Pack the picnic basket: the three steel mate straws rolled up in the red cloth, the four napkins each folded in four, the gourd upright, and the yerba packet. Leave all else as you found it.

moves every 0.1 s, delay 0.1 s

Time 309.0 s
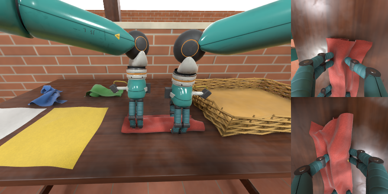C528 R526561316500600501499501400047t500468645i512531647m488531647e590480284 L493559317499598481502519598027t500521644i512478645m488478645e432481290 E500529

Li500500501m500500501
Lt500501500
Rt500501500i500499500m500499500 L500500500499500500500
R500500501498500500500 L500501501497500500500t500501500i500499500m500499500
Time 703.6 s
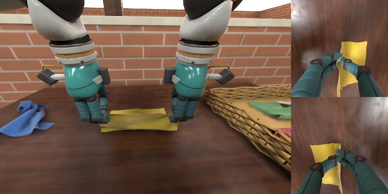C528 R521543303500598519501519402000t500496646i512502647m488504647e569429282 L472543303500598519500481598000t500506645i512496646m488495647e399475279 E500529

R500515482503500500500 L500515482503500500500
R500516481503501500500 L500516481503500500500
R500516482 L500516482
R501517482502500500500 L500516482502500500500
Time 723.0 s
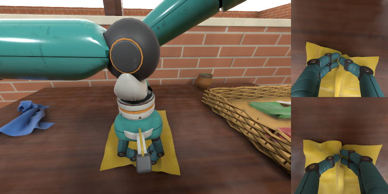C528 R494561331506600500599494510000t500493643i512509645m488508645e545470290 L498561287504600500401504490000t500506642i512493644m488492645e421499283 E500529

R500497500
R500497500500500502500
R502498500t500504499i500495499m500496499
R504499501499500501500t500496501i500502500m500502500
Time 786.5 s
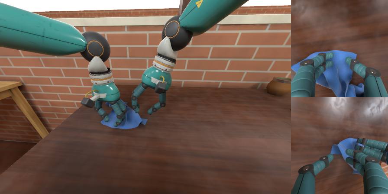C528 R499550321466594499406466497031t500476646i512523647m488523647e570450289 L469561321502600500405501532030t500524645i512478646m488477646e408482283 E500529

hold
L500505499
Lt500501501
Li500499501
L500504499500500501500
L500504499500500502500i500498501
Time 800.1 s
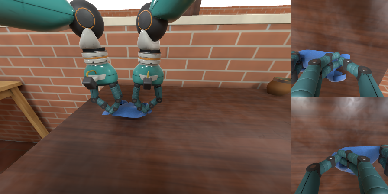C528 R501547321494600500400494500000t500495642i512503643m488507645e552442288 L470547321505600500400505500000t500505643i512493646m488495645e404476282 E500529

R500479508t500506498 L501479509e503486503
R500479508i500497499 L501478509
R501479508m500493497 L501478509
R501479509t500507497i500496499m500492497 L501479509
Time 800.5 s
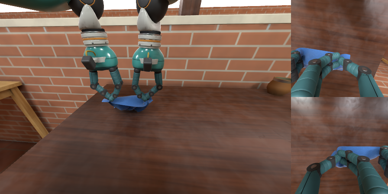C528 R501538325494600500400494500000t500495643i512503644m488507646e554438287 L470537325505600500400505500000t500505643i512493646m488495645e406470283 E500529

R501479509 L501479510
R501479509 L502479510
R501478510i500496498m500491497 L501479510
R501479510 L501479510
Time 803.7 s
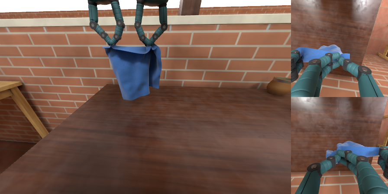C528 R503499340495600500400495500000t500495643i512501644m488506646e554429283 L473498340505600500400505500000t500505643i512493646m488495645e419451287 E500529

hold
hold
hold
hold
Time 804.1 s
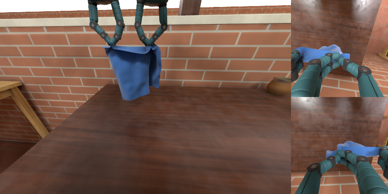C528 R503499340495600500400495500000t500495643i512501644m488506646e554429283 L473498340505600500400505500000t500505643i512493646m488495645e419451287 E500529

hold
hold
hold
hold
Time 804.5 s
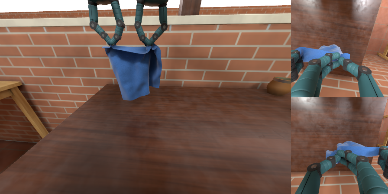C528 R503499340495600500400495500000t500495643i512501644m488506646e554429283 L473498340505600500400505500000t500505643i512493646m488495645e419451287 E500529

hold
hold
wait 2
R500504502 L500504502
R500508505 L500509504
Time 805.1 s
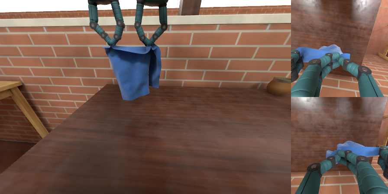C528 R503499340495600500400495500000t500495643i512501644m488506646e554429283 L473498340505600500400505500000t500505643i512493646m488495645e419451287 E500529

R500512506 L499514506
R500515505 L499518506501500500500
R500518502 L499520501
R500519498 L500519497
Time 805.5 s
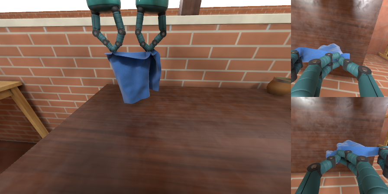C528 R503504342495600500400495500000t500495643i512501644m488506646e553432284 L473503342505600500400505500000t500505643i512493646m488495645e420454288 E500529

R500517492 L499517493
R500516488 L500517488e489505497
R500515487 L500516486
R501515486 L500516486
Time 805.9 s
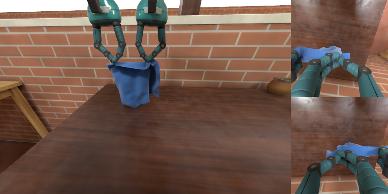C528 R503511339495600500400495500000t500495643i512501644m488506646e555433285 L473511339505600501400505500000t500505643i512493646m488495645e416458287 E500529

R501515486 L499515486
R500514486 L500514485
R500514485 L500514485
R500514484 L499514484
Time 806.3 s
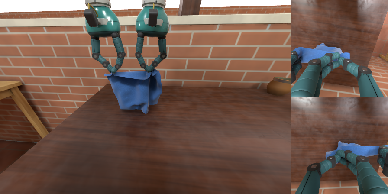C528 R503518333495600500400495500000t500495643i512501644m488506646e557432284 L473518333505600501400505500000t500505643i512493646m488495645e412461286 E500529

R500514485 L500514484
R500514485 L500514485
R500515485 L500515486
R500515485 L500515486
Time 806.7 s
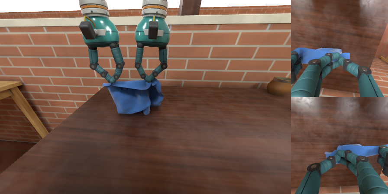C528 R503524326495600500400495500000t500495643i512501644m488506646e558431284 L473524326505600501400505500000t500505643i512493646m488495645e408464284 E500529

R500514486 L499515485
R500514486 L499515485
R500515485 L500514486
R500515485 L500514486e495503497
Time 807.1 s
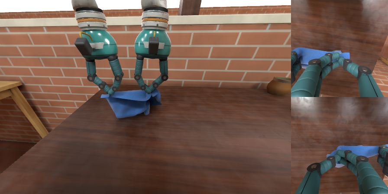C528 R503531319494600500400494500000t500495643i512501644m488506646e558431284 L473531319505600501400505500000t500505643i512493646m488495645e405467283 E500529

R500515485 L500514486
R500514486 L500515485
R500515486 L500515484
R500514485 L500514485
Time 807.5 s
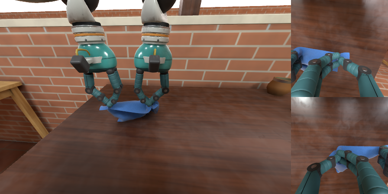C528 R503537313494600500400494500000t500495643i512501644m488506646e557431284 L473538313505600501400505500000t500505643i512493646m488495645e402470281 E500529

R500514485 L500514485
R500514485 L500514485
R499514485 L500514485
R500513485 L499514485
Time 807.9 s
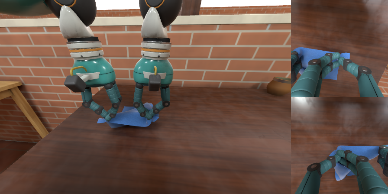C528 R503544306494600500400494500000t500495643i512501644m488506646e554431284 L473544306505600501400505500000t500505643i512493646m488495645e401473280 E500529

R500513484 L499513484
R500513484 L500513484
R500513484 L500513484
R500513484 L500513484
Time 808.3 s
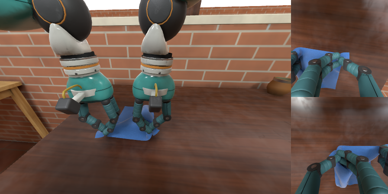C528 R503550299494600500400494500000t500495643i512501644m488506646e550432284 L473550299505600501400505500000t500505643i512493646m488495645e399477279 E500529

R499513483e476497494 L500513484
R500512483e469493490 L500512483
R500511482e469494489 L500511482
R500509482e470496488 L500509482
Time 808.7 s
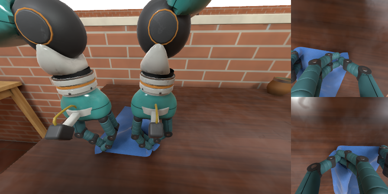C528 R503555292494600500400494500000t500495643i512501644m488506646e540430281 L473555292505600501400505500000t500505643i512493646m488495645e398480278 E500529

R500506486 L500506486
R500504490 L500504490
R500503495 L500503494
hold
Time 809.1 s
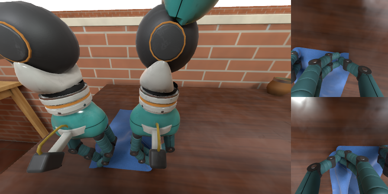C528 R503559285494600500400494500000t500495643i512501644m488506646e530429277 L473559285505600501400505500000t500505643i512493646m488495645e398483277 E500529

hold
hold
hold
R500502499500500498500 L500501500500500501500
R500503499e489502496 L501503501
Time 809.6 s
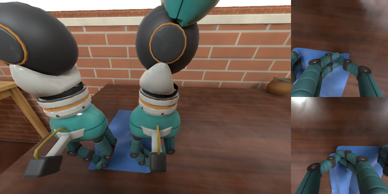C528 R503559285494600500400494500000t500495643i512501644m488506646e529429277 L473559285505600500400505500000t500505643i512493646m488495645e397483277 E500529

R499504500500500498500e488502496 L501504501500500502500
R499504501501499497500e491503497 L500504500500500502500
Re495502498
R500500500500500500500 L501501500
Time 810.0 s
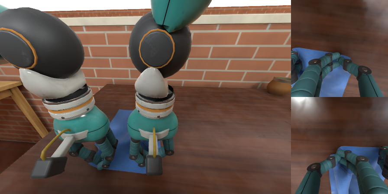C528 R503560285498600500400498500000t500495643i512501644m488506646e525430275 L473560285502600500400503500000t500505643i512493646m488495645e399484278 E500529

hold
L500500500
hold
hold
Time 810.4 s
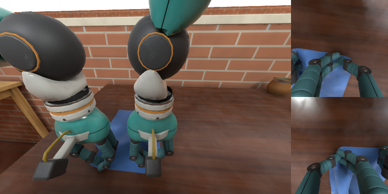C528 R503560285498600500400498500000t500495643i512501644m488506646e525430275 L473560285502600500400502500000t500505643i512493646m488495645e399484278 E500529

hold
R500501500 L500501500
hold
R501500500t500504498i500500499m500494497
R503500500t500497501i500506502m500501500 L499500500
R503500500t500491502i500512502m500506500 L498500500t500495498i500505498m500504499
R503500500t500491503m500506501 Lt500502500i500499499m500498500
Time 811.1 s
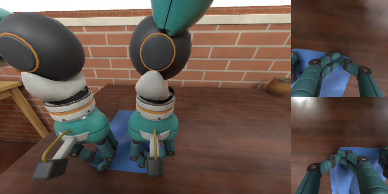C528 R504561285498600500400498500000t500494643i512504645m488507646e525430275 L473561285502600500400502500000t500505643i512493646m488495645e399484278 E500529

R503500500t500488502i500513502m500510501 L499500500t500507502i500496501m500493502
R503500500t500494501i500508501m500505500 L499500500t500509502i500495501m500492502
R503500501t500495500i500508501m500506500 L499500500t500508502i500494501
R503500500t500497500i500506501 L498500500m500496501
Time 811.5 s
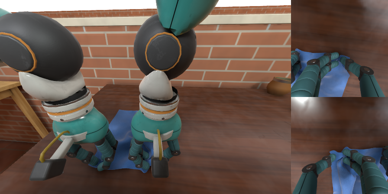C528 R505560285498600500400498500017t500482646i512516646m488516647e526430275 L472561285502600500400502500005t500512645i512490647m488490646e399484277 E500529

R503501500t500496500i500508500m500505500 Lm500497500
R503500500t500496500i500507500 L499500500t500502500i500498500m500497500
R503500500t500495500i500508500m500505500 L499501500
R503500500i500507500 L498501500t500502500i500498500m500497500
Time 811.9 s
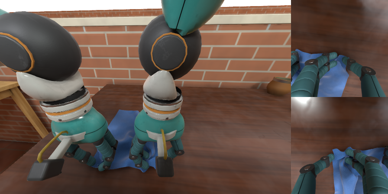C528 R507560285498600500400498500028t500478646i512524647m488521647e526430276 L472561285503600500400503500012t500515646i512486647m488487647e398484277 E500529

R503500500t500495500i500507500m500505500
R503500500t500496500i500506500m500504500 L499501500t500502500i500498500m500497500
R503500500t500495500i500506500m500505500 L499502500i500498500m500498500
R503500500m500503500 L498501500i500498500
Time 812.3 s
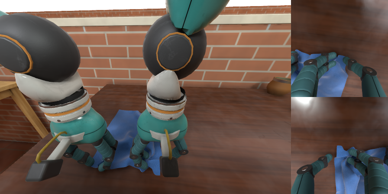C528 R508560285498600500400498500040t500472646i512531646m488527647e527429276 L471561285503600500400503500016t500517646i512484647m488484646e398484277 E500529

Ri500502500
Ri500498500 Lt500502500
Ri500496500
Ri500496500
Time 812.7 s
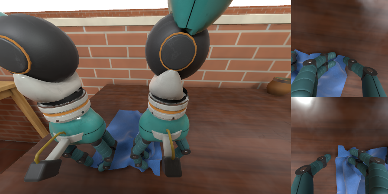C528 R508560285498600500400498500044t500470646i512533646m488529647e527429276 L471561285503600500400503500018t500518645i512483647m488483646e397484276 E500529

Ri500496500
hold
Ri500499500
hold
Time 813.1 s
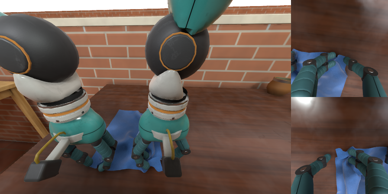C528 R508560285498600500400498500042t500470646i512529646m488529647e527429276 L471561285502600500400502500019t500518645i512483647m488483646e397484276 E500529

Lt500502501i500499500m500499501
R500496500 L500496500499500501500m500498501
R500489500 L500489500t500503501i500498500m500497501
R501480501500499500500e506483493 L500480502500502500500t500502500m500498500
R501474502500497500500t500501500e511478492 L499474503500504501500t500500499m500499499
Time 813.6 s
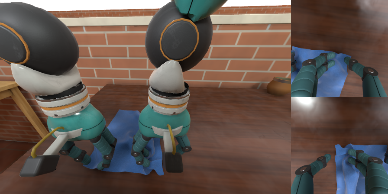C528 R509557285498600500400498500042t500470646i512529646m488529647e528427275 L471558285502600500400502500022t500520646i512481647m488481647e398482277 E500529

R504474507500494499500e520481497 L494473506500507501500t500501499i500498500m500498499
R510477512500491499500i500499500m500499500 L490476512500509501500i500499500m500499500
R513480517500490499500 L487480518500510501500t500502500i500498500m500498500
R514482520500490499500t500501500 L484482520500509501500t500502500i500498500m500498500
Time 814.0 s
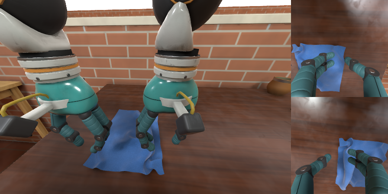C528 R511546289499600500401499489041t500471646i512528646m488529647e536419273 L467546289500600500401500512025t500521645i512480647m488480647e395474277 E500529

R515484520500490499500i500499500m500499500 L484483520500510501500t500503500i500497500m500497500
R516484520500489499500t500501500i500499500m500499500 L485483520500511500500t500502500i500498500m500498500
R515485518500487500500 L486484517500513500500t500502500i500498500m500498500
R514486515500486500500t500501500i500499500m500499500e533501503 L488485515500514501500i500498500
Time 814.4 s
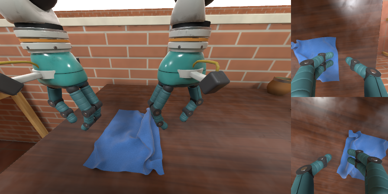C528 R518538298500600500404500473039t500471646i512527646m488528647e550416275 L460538298500600500404500528030t500524645i512477647m488477647e391468274 E500529

R513486513500485500500e534504503 L490486514500515501500t500501500
R513487513500485500500t500501500i500499500m500498500e534507503 L490487513500516500500t500501500m500498500
R512488513500485499500t500501500i500499500e529506501 L491488512500516500500t500501500i500499500
R512489512500484499500m500499500 L492489511500515500500t500501500
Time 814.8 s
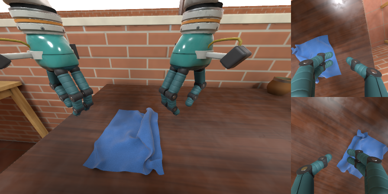C528 R524532304500600500413500452037t500472646i512527646m488526647e565418276 L456532304500600500413500550033t500525645i512475647m488475647e389464273 E500529

R510491509500487500500 L493491510500513500500t500501500
R508495506500491500500 L495495506500510500500
R504497503500494500500 L498497504500506500500
hold
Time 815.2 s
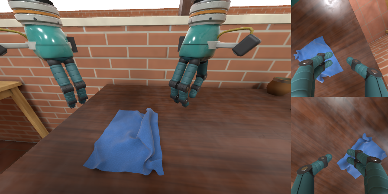C528 R528529307500600500423500437036t500473646i512526646m488526647e573420276 L453529307500600500423500564035t500526645i512475647m488475647e388462272 E500529

R500500500 L500500500
hold
Rt500499500i500501500m500502500 Lt500502500i500498500m500499500
R499501500500498500500t500498500i500502500 L502501500500502500500t500503500i500497500m500498500
R497502500500495500500t500499500i500501500 L504502500500506500500t500501500i500498500
R495504500500491500500t500494500i500506500m500506500 L507504501500510500500t500506500i500494500m500494500
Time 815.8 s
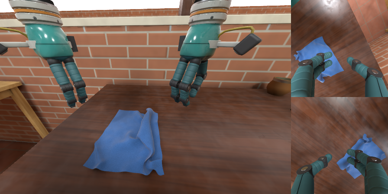C528 R528529307500600500424500435038t500472646i512527646m488527647e574420276 L453529307500600500425500566038t500528645i512473647m488474647e389462272 E500529

R494507500500488500500t500499500i500501500m500501500 L509507502500513500500t500501500i500499500m500498500
R494508500500486500500t500491500i500509500m500508500 L511508502500515500500t500509500i500491500m500491500
R493509500500485500500t500499500i500501500m500501500 L512509502500516500500t500501500i500498500m500498500
R493510500500486500500t500491500i500509500m500509500 L512509502500516500500t500509500i500491500m500491500
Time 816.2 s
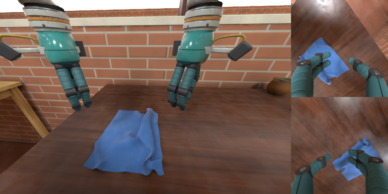C528 R525532307500600500436500423046t500468646i512531647m488531647e573423278 L457532308500600500438500579046t500532645i512469647m488469647e392464274 E500529

R492510500501486500500t500499500i500501500m500502500 L511510502500516500500t500501500i500499500m500498500
R492510499501486500500t500491500i500509500m500509500 L511511502501516500500t500509500i500491500m500491500
R492511500500486500500t500499500i500502500m500501500 L512511501500516500500t500501500i500498500m500499500e509504507
R492512500500485500500t500491500i500509500m500509500 L512512501500516500500t500509500i500491500m500491500e510504507
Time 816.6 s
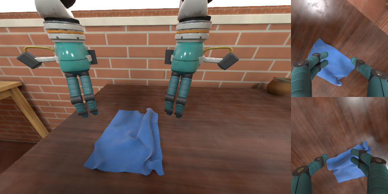C528 R522536307500600501455501411058t500462646i512537647m488537647e571427281 L462536309500600500460499591059t500538646i512463647m488463647e396468277 E500529

R492513500500485500500t500494500i500502500m500502500 L513512502500515500500t500506500i500498499m500498499
R491513501500485500500t500491500i500509500m500509500 L514513502500515500500t500509500i500491500m500491500
R491515500500484500500t500493500i500503500m500503500 L515515502500515500500t500507500i500498500m500498500
R491516501500484500500t500492500i500510500m500510500 L514516502500515499500t500508500i500490500m500490500
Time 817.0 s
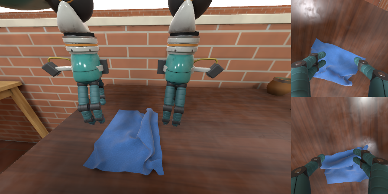C528 R518542307500600500477500403073t500453646i512543647m488543647e568432284 L468542310500600500483500598073t500547646i512456647m488456647e401470281 E500529

R491517501500484500500t500492500i500504500m500504500 L513517502500515499500t500508500i500497500m500497500
R490520500500486500500t500493499i500510499m500510499 L509520501500513500500t500507500i500490500m500490500
R489522500501489500500t500488499i500515499m500516499 L505522501501511500500t500512500i500485500m500485500
R491522500501493500500t500489500i500516500m500517500 L501521501501507500500t500513500i500483500m500483500
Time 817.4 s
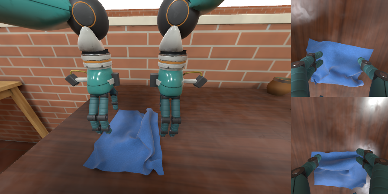C528 R514550307500600500500500400091t500444646i512551647m488551647e564439287 L474550310500600500505500600090t500556646i512449647m488449647e406475283 E500529

R493518501t500491500i500511500m500511500 L500517500i500489499m500489499
R496510501t500494500 L500511500
R499504500
Rt500499500
